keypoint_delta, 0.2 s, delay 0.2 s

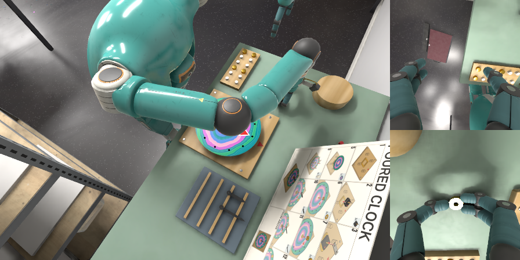R 261 745 466, 1 100 1, -54 1 -84, 19, tips 0 -18 130, 12 17 130, -12 18 130. L 252 620 713, -1 100 0, -47 0 -88, 110, tips 0 64 145, 12 -63 147, -12 -62 147. Base. Camera 1594, -9 90 42, 100 10 0

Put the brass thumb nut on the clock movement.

R500501500492500488509500514t500503498i500496499m500497499 L500500500t500500500i500500500m500500500 B500500500
